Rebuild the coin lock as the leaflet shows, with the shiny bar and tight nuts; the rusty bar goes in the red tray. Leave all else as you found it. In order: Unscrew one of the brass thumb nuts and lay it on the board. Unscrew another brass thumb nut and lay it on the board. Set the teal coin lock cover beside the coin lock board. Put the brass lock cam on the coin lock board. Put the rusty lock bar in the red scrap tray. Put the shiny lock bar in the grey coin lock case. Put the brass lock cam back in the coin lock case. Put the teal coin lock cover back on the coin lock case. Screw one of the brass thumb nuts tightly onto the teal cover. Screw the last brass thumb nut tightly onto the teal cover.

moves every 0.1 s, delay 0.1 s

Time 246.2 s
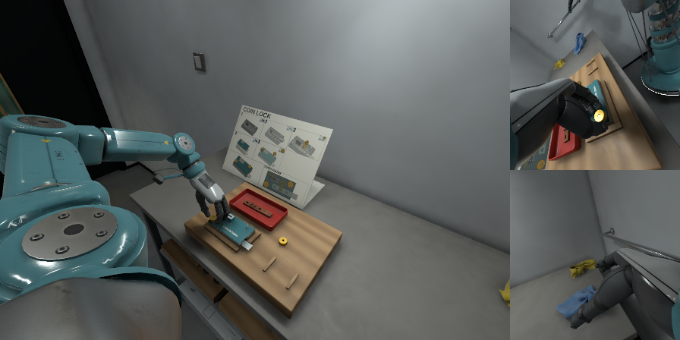C534 R612583223484553583597494522096t515488623i521606624m504606625e552607144 L470618368500600500412500547026t515474624i524433625m507433625e413540330 E555534

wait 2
Lt500498500i500502500m500501500
Lt500495499m500502499
L500500500500501500500t500499500m500502500
L500500500500503500500t500498500
L500500500500511500500t501491498i499505499m499505499
L500500501500522500500t501483495i498509498m499508497
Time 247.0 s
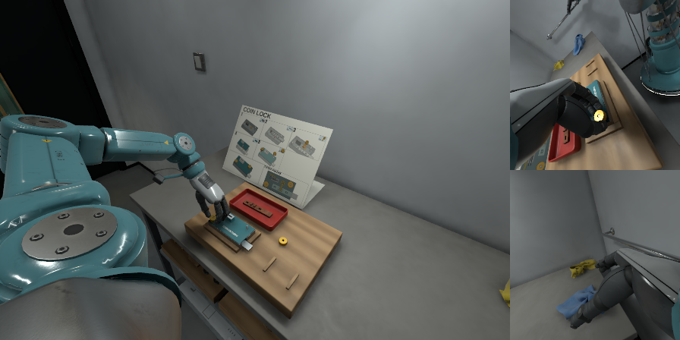C534 R612583223485553583597494522096t515488623i521606624m504606625e552607145 L470618368500600500414500550021t515471624i524435625m507435625e415541332 E555534

L501500501500537500500t501482494i498509497m499509496
L501500500500550500500t501482494i499510497m500509496
L501500500500556501500m500509497
L501500500500558501500
L501500500500558501500e531503517
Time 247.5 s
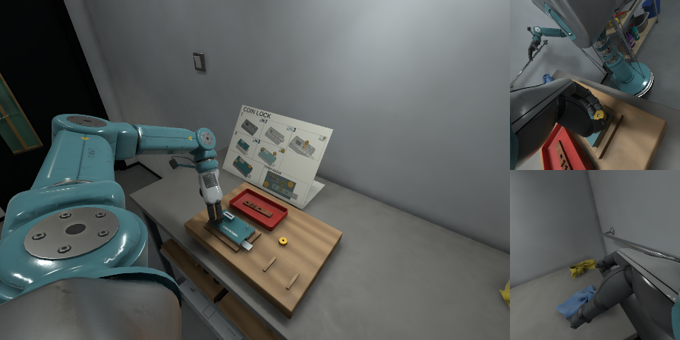C534 R612583223485553583597494522096t515488623i521606624m504606625e552607144 L470618368500600500475500597017t516468624i524437625m506437625e430545342 E555534

L501500500500558501500
L501500500500558501500
L501500499500554500500
L500500499500534500500t500483495m500507497
L500500500500513500500
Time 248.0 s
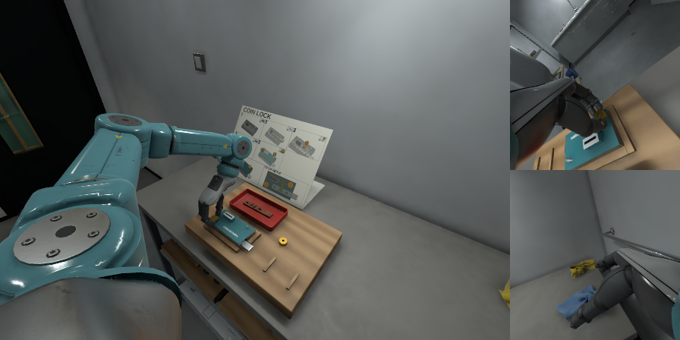C534 R612583223484553583597494522096t515488623i521606624m504606625e551608145 L471618368501600500568500574016t516468624i524437625m506437625e438545346 E555534

L500500500
Lt499485495i498507498
Lt498487496i499506498m500506498
Lt499493498i499503499m500503499
L500500500500499500500t501500500i501500500m500501500
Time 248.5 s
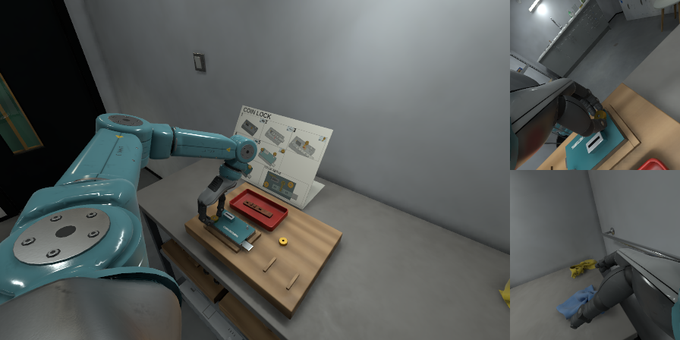C534 R612583223485553583597494522096t515488623i521606624m504606625e552608145 L471618368500600500571500570017t516469624i524437625m506437625e438545346 E555534

L500500500500493500500t500501500i500499500m500499500
L500499500500484500500t500501500i500499500m500498500
L500499500500471500500t500501500i500498500m500498500
L499500500500456500500t500501500
L499500500500446500500
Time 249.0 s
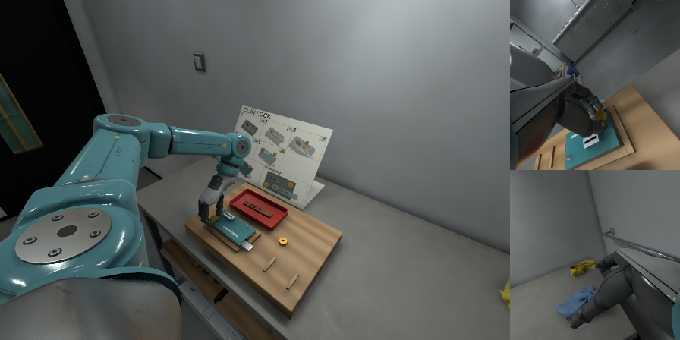C534 R612583223484553583597494522096t515488623i521606624m504606625e551608145 L471618368500600500537500593022t516471624i524434625m506434625e436546345 E555534

L498500500500443500500
L499500500500442500500
L499500500500442500500t500501500
L499500500500443499500m500499500
L499500499500443499500t500502500i499499500e460492471
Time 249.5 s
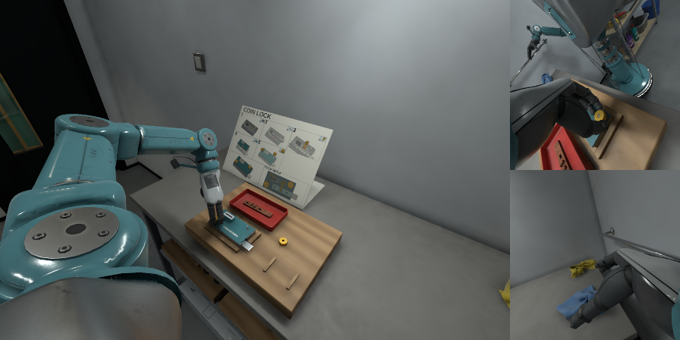C534 R612583223484553583597494522096t515488623i521606624m504606625e552608145 L471618368499600500438499579023t516472624i525434625m506434625e422542337 E555534

L499500499500455499500t499501500
L500500499500477499500
hold
hold
Lt500501500
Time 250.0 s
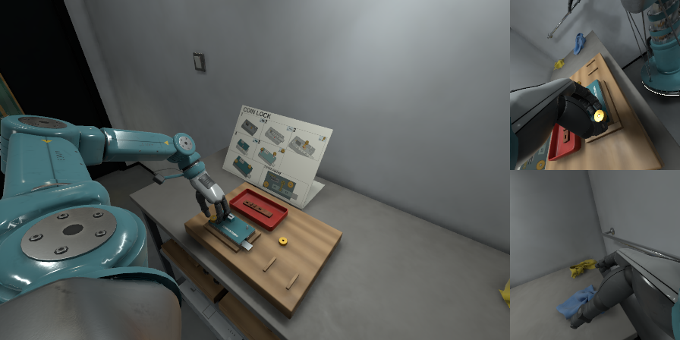C534 R612583223484553583597494522096t515488623i521606624m504606625e552608145 L470618368500600500412500547025t515473624i524433625m506433625e414541330 E555534

hold
Lm501500500
Lt500496500i500504500m501504500
Lt500495499i500502499m500502499
Lt500499500i500501500m500502500
L500500500500501500500t500498500i500501500m500502500
L500500500500507500500t501490498i499505499m500506498
